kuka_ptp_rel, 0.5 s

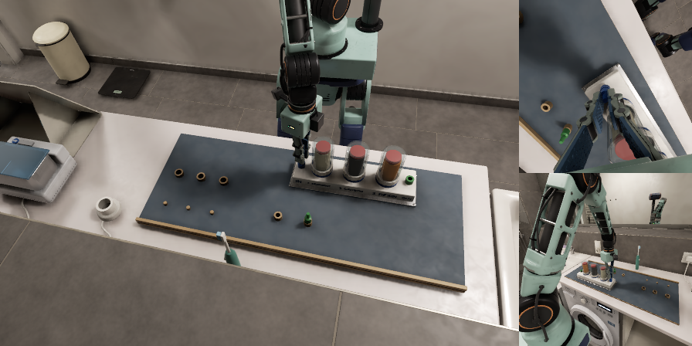R joints 34 25 38 115 -21 47 -52, 459 -11 105, 1 0 -100, -93 37 -1, 10. Torso joints 418. Base. Camera 1084 81 914, -55 -19 -81, -20 97 -9

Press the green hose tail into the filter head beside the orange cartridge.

PTP_REL {A1 0.59, A2 -1.46, A3 0.59, A4 -0.67, A5 1.47, A6 1.71, A7 -0.20}
GRIP(22.5)
